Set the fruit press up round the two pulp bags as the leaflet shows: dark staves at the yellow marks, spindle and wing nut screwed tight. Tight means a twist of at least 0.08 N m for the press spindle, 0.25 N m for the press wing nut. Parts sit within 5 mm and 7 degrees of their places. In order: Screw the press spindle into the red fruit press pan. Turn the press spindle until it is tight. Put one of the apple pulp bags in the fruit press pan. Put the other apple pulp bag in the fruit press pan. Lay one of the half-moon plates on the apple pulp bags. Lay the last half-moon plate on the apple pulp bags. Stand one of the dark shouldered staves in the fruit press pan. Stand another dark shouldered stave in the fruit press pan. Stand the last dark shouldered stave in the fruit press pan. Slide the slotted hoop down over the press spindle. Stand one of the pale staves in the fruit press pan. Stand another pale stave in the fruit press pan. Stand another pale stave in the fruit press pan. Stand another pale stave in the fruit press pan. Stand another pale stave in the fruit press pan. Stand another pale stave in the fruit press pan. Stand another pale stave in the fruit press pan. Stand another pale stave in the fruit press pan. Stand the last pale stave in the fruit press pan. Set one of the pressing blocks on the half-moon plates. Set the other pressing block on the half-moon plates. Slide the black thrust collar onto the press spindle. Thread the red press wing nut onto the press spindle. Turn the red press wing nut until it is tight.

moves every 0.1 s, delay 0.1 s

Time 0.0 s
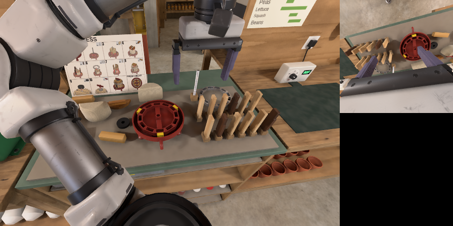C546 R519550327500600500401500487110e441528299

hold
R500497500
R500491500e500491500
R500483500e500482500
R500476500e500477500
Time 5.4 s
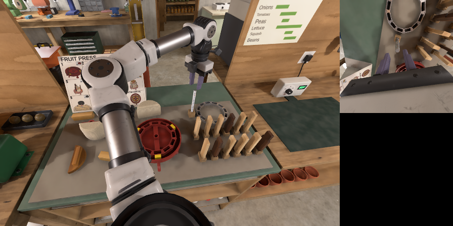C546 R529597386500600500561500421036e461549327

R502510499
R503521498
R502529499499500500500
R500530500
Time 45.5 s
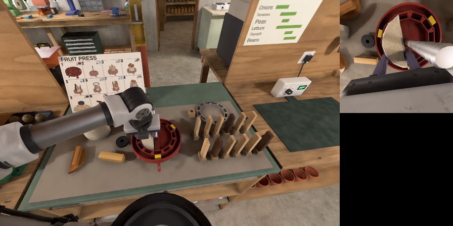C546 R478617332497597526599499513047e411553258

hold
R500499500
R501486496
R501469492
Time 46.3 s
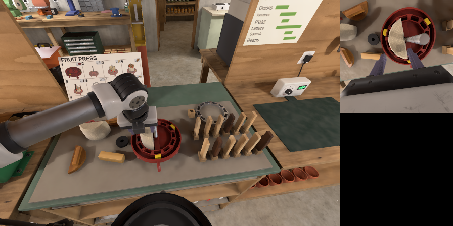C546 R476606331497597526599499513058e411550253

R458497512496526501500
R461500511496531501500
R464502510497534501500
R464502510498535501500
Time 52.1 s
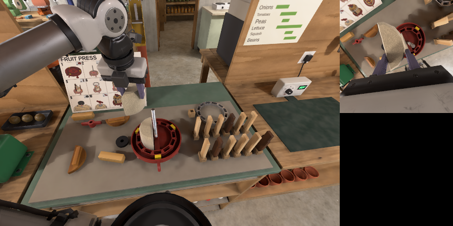C546 R474571340501597523600501494048e416540260

R550491492503485499500e513490534
R544508493e510501535
R534528494e503514532
R524544496500500499500e499518524
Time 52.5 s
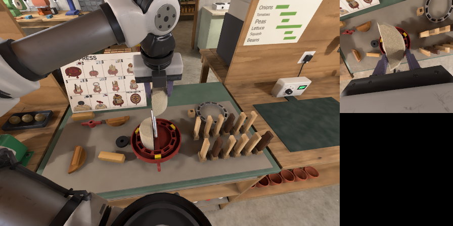C546 R494570336497597526599500512048e421536274

R513555498e496519513
R505559499e494520507
R500559499e494521504
R499552500e495519504
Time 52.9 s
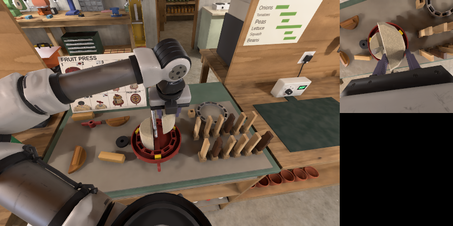C546 R499594335498597525599499512048e420545282

R499538500e496515503
R499522500
R499509499
R499502499
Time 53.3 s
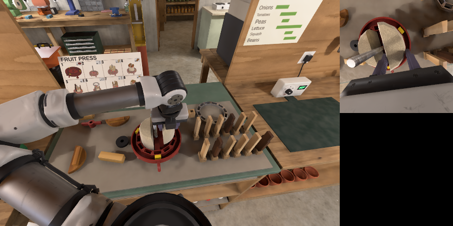C546 R499608335498597525599499512048e418551283

hold
hold
hold
R493502499500499501500
R488505498
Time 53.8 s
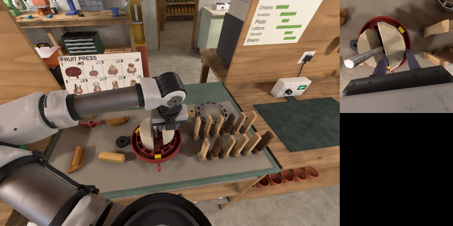C546 R499609335498597525599499512048e418551283

R490511498
R496515499
R499517500
R500514500
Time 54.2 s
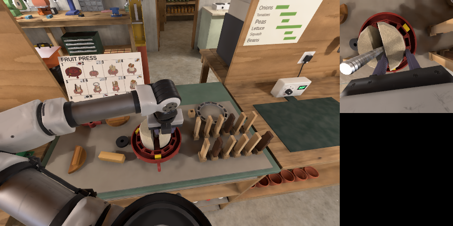C546 R496613335497597525599499513048e416554280

R500507499
R500501499
hold
R500502499500499500500
hold
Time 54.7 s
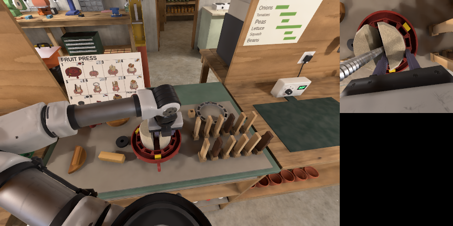C546 R496617335497597525599500513048e416555281

hold
R500499500500500500500
hold
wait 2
R500500500500500500511
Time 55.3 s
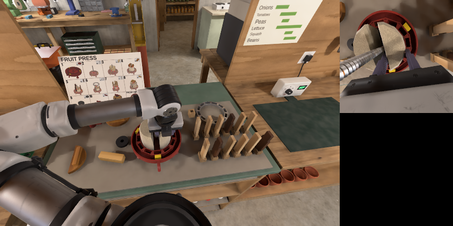C546 R496617335497597526599500513047e416555281

hold
hold
hold
R500499500
R501484496500500499500
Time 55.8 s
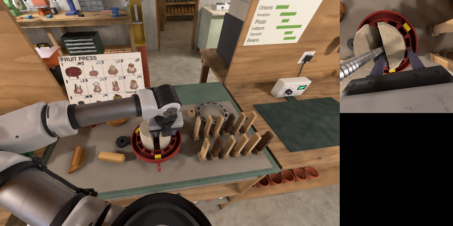C546 R496617335497597526599500513058e416555281

R502464491
R500448492
R497442497
R490443503499501500500
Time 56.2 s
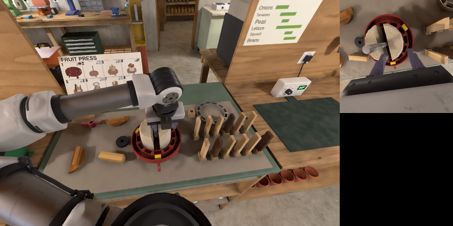C546 R495601332497597526599499514058e416550278

R483447507499503501477
R473460510498508502500
R466475513496514503500
R461493517495523505500
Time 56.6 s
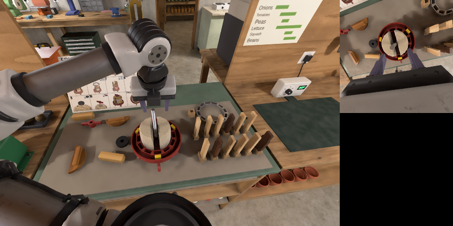C546 R489582335497597525600501508058e416545272

R458506519494530506500e493516494
R457516520493534507500e493515494
R458522520493536506500e496508493
R459529521493537505500e496512497
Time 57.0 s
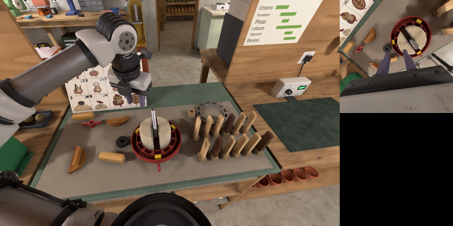C546 R470585344499599516592507462035e413552270

R458532522493537504500e496519504
R460535523494537504500e498513506
R460537524494536503500e499511507
R460537525495534502500e500515512
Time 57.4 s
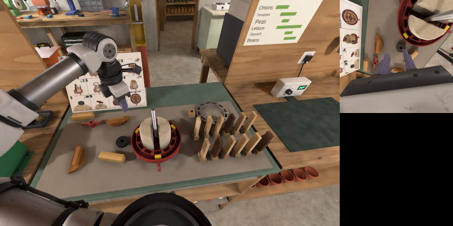C546 R455596352500600508565506424035e412558270

R461538527495530501500e500523516
R463541528497522501500
R464543528498513501500
R469543525
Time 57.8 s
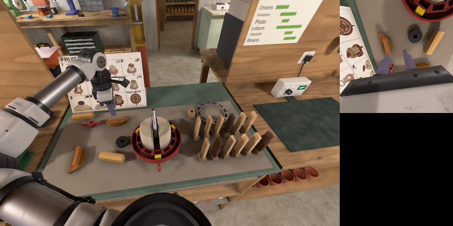C546 R437615364501600500526500403035e412566276

R474542522500502500500
R484534514
R493523507501500501500
R499511502
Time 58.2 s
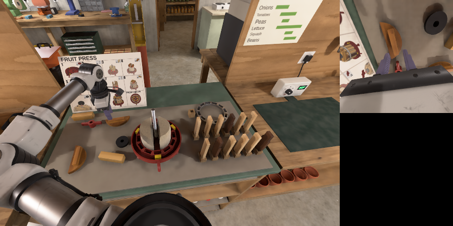C546 R428630371501600499523499403035e413574282

R500504501
hold
hold
hold
R501510501
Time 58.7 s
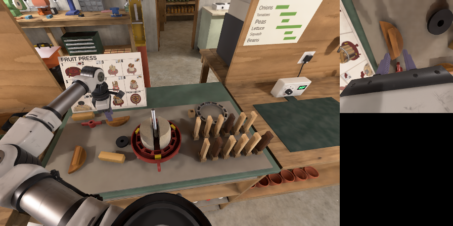C546 R428633372500600500523500403035e413575282

R501519501501501500500
R501520501
R500514501
R500508500
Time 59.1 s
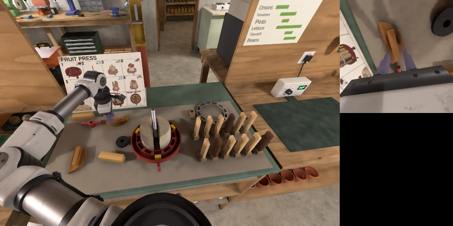C546 R428637372500600500522500403035e413578282

hold
hold
R500500500500500500472
hold
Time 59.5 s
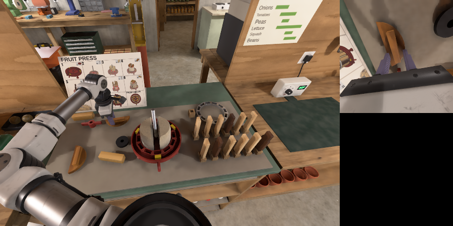C546 R428640372500600501522501402035e413579282

hold
hold
hold
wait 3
R500493500
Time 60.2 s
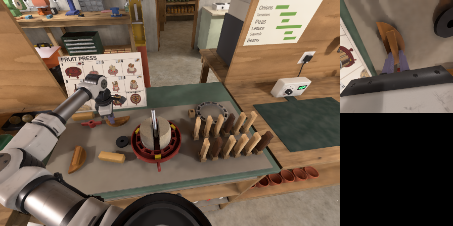C546 R428640372500600501522501402015e413579282

R501484500
R504467498
R509453495500501499500
R515448490500507500500
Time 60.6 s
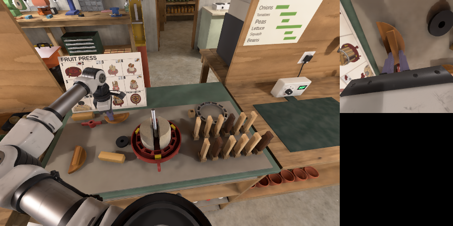C546 R429634372500600501522501402015e413576282

R522452486499514500500
R526461484499524500500
R526470484499532500500
R525477484500537500500
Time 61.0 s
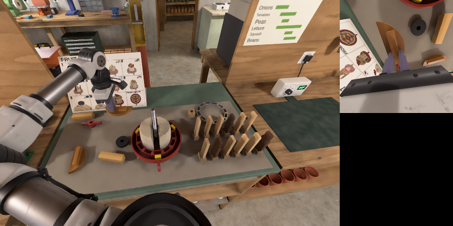C546 R438612366500600501496501400015e413566279

R524481484500538500500e500489494
R524483484500537500500e501483493
R525485484499537500500
R525487485499537500500
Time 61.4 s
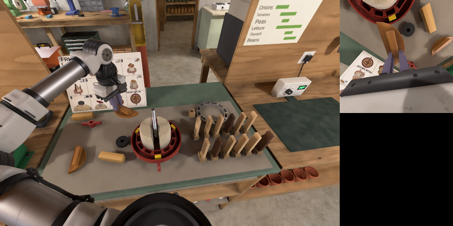C546 R448604359500600501445501416015e413560276

R524489485499537500500e502485495
R524489485500537500500e502484494
R524489483500537500500e501492497
R528491482500533500500
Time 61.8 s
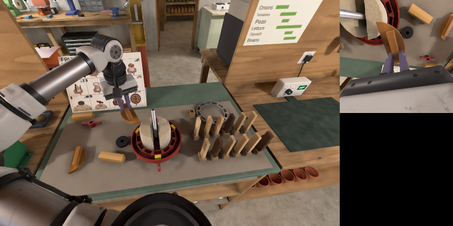C546 R458599352500600501410501457015e413555275

R530494481499526500500
R530500482499515500500
R526507484
R516513490500501500500
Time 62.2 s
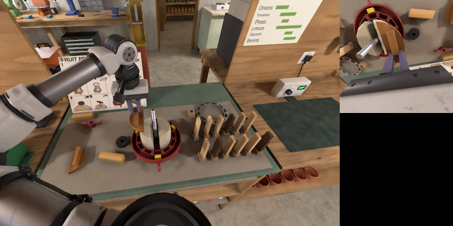C546 R470598345500600501401500487015e413556275

R506514495
R502509499
R500503500
hold
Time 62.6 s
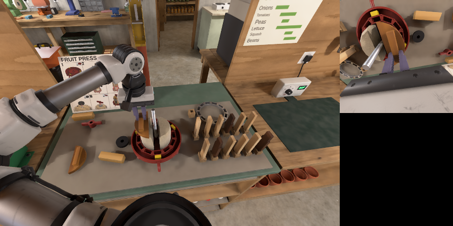C546 R473602343500600501401500487015e413557276

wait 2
R506502501
R511505502499500499500
R509509502
R503512501
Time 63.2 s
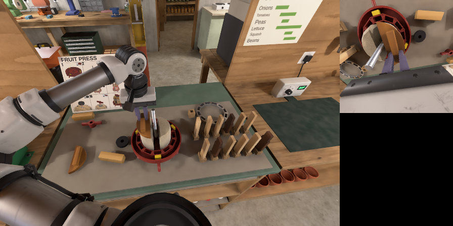C546 R475603343500600501401500487015e414558278

R500509500
hold
hold
R500500500
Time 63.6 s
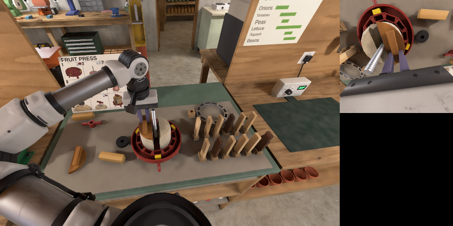C546 R476606343501600500401501487015e414559278

hold
hold
hold
R500500500500500500511
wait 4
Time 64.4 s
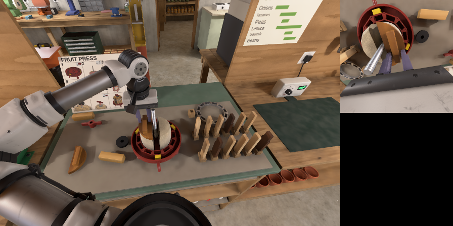C546 R476606343501600500401501487026e414559278

hold
R500499500
R500496500
R499488499
R494476497
R487470495500497500509
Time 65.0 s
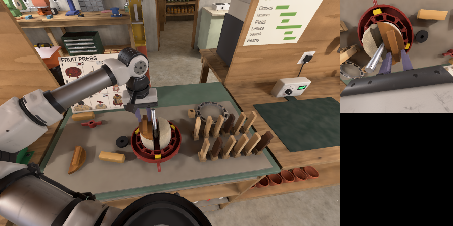C546 R476605343501600500401501487026e414558278

R478476492500489500500
R473488490500480500500
R472498490500471500500
R474503491500465500500
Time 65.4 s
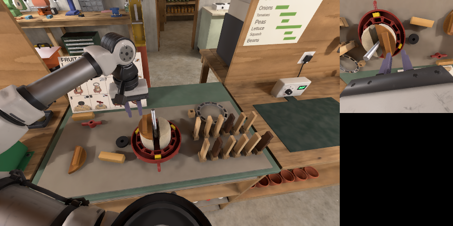C546 R468595340501600500404501473026e412554270

R477505492499463500500
R479506492499462500500
R480507493500462500500
R481507493500462500500e502488479
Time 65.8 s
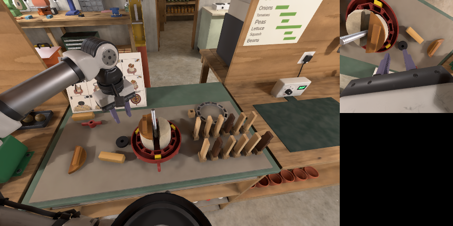C546 R458597337501600500431501428035e411551260

R481507493500462500500
R480507493500462500500
R480508493500462500500
R480507494500463500500
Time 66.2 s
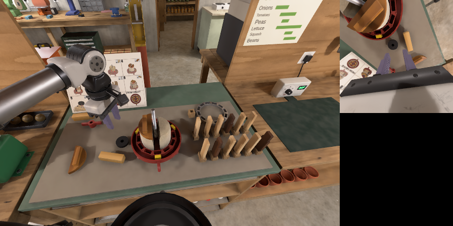C546 R450600334501600500479500402035e412547252

R480507493500463500500e498506487
R481507493500462500500e497509487
R481508493500462500500e499504487
R480507493500462500500
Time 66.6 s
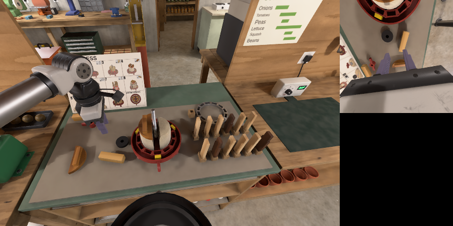C546 R442603331501600500533500406035e412548245

R480507493500462500500
R480507493500462500500e499506488
R481508493500463500500e498510489
R481508493500463500500e500505489
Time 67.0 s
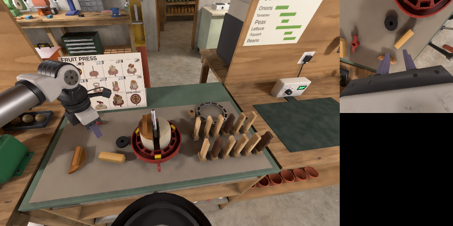C546 R434606329501600500573499432035e412548240

R480507493500462500500
R477508492500462500500
R473511490500463500500
R468516489500468501500
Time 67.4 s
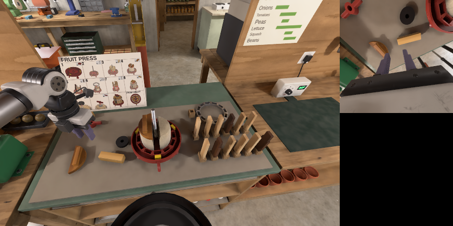C546 R426609326501600500598499480035e413548235

R465522488500479501500
R466530488500490500500
R471540489
R479542492500499500500
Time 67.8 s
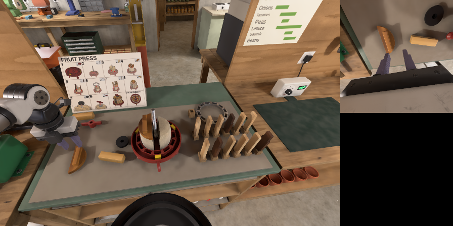C546 R411618321501600500598499520035e413551230

R490532496
R497518499
R500507500
hold
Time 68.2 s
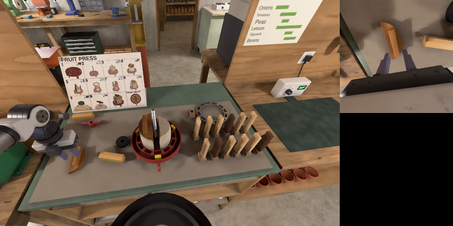C546 R406632319501600500598499521035e411558229

hold
hold
R500500500
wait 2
R500510500500501500500
R500519500
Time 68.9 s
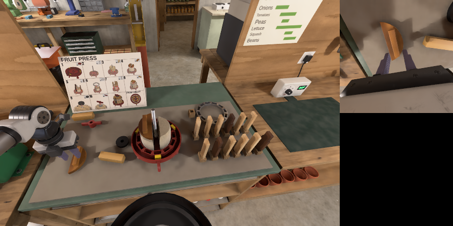C546 R406632319501600500598499521035e411558229

R500521500
R500515500
R500508500
hold
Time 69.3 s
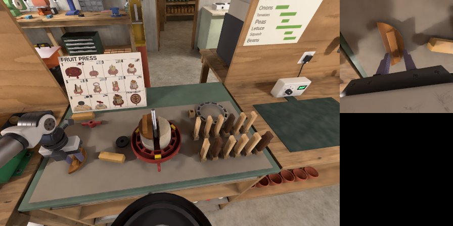C546 R406640319501600500598499520035e410562230

hold
R500500499500500501472
hold
R500500500
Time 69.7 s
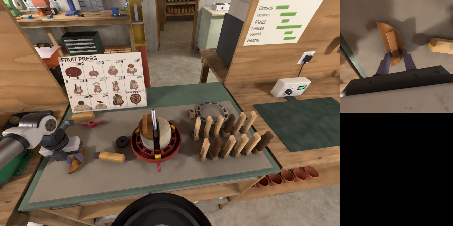C546 R406640319501600500598499520035e410562230

hold
hold
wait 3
R500493500
R501484500
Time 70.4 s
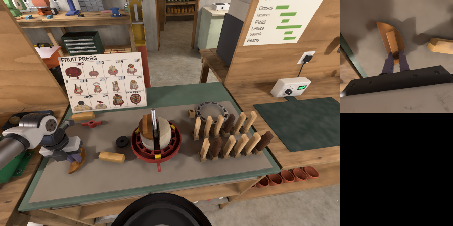C546 R406640319500600500598500520015e410562230

R505468501
R512454502
R523447505
R533449507500501499500
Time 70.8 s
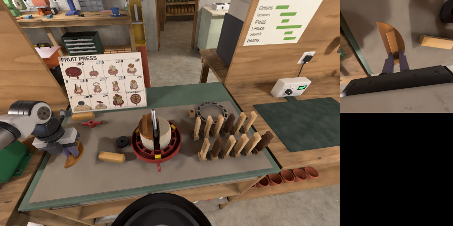C546 R408628319500600501598500520015e412555229

R542454509e504483507
R546458509e499495511
R549463509500501500500e500492516
R552467510500502500500e499493521
